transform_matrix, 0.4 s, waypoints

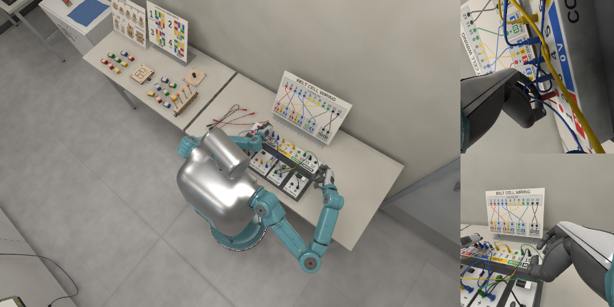R 376 -323 1061, 7 71 -70, 100 -9 0, 9, tips 17 30 106, 18 64 108, 7 44 75. L 508 107 917, 45 72 -53, -85 52 -1, 0, tips 18 -37 106, 20 -53 108, 7 -44 69. Base. Camera -136 -397 2387, 23 34 -91, 62 -77 -13
right matrix: 0.065 0.996 0.065 0.376 0.701 -0.092 0.708 -0.323 0.711 0.000 -0.703 1.061; gripper: 0.009; thumb: 0.017 0.030 0.106; index: 0.018 0.064 0.108; middle: 0.007 0.044 0.075
left matrix: -0.270 -0.853 0.447 0.508 -0.460 0.522 0.718 0.107 -0.846 -0.011 -0.533 0.917; gripper: 0.000; thumb: 0.018 -0.037 0.106; index: 0.020 -0.053 0.108; middle: 0.007 -0.044 0.069
base: 0.000 0.000 0.000

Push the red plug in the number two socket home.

right matrix: 0.065 0.996 0.065 0.376 0.700 -0.092 0.708 -0.323 0.711 -0.001 -0.703 1.062
left matrix: -0.279 -0.852 0.442 0.507 -0.455 0.523 0.720 0.107 -0.845 0.000 -0.534 0.911; thumb: 0.019 -0.047 0.101; index: 0.021 -0.042 0.101; middle: 0.007 -0.044 0.065
